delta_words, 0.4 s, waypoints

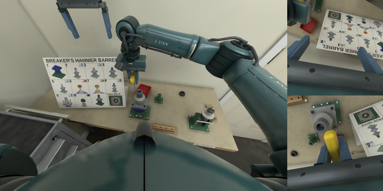R -46 309 350, 0 100 1, -99 0 12, 17. L -182 127 393, 0 100 0, -100 0 0, 110. Base. Head 0 50. Camera 534, 0 76 64, 100 0 0

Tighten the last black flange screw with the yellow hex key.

R left 2 down 2 away 2 cw 52 close 17 L down 1 B501500500 E500499
